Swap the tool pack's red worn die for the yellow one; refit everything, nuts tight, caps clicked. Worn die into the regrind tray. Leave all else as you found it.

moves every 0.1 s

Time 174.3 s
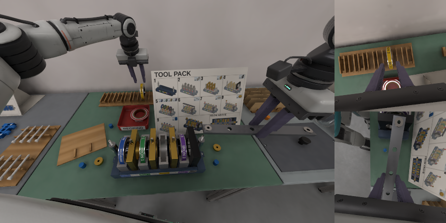C546 R571577300500600500503500600032e626527252 L463585389499596526600499506037e422520308 E510546

L499518506
L499524507500501500500
L499524507
L500521506
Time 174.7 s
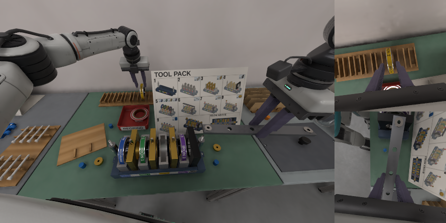C546 R571577300500600500503500600032e626527251 L462595392499597526600499505037e424526309 E510546

L500517505
L500509503
hold
hold
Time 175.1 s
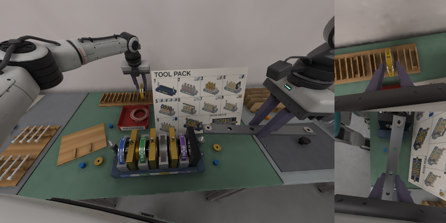C546 R571577300500600500503500600032e626527251 L462599393499597526600499505037e426529310 E510546

L500499499500500500463
hold
hold
hold
hold
